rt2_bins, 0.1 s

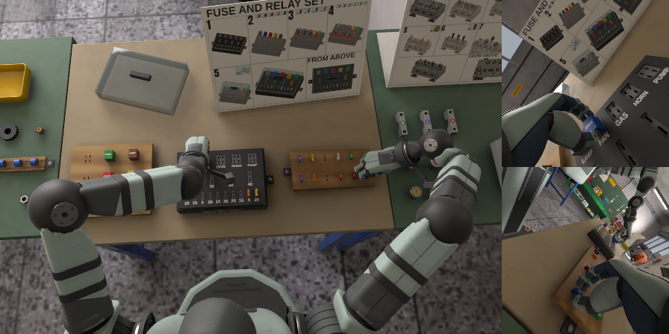R 447 -385 898, -1 8 -100, -1 100 8, 14, tips 13 26 104, 20 53 105, 5 53 105, -8 34 56. L 505 44 927, 2 1 -100, -100 0 -2, 20, tips 12 -22 104, 20 -55 105, 5 -55 105, -8 -37 47. Base. Camera 159 -68 1897, 31 -1 -95, -4 -100 -1

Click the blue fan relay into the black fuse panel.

0 128 128 128 128 128 128 210 128 128 128 128 128 128 128 128 128 128 128 128 128 128 128 128 128 128 237 128 128 128 128 128 128 128 128 128 128 128 128 128 128 128
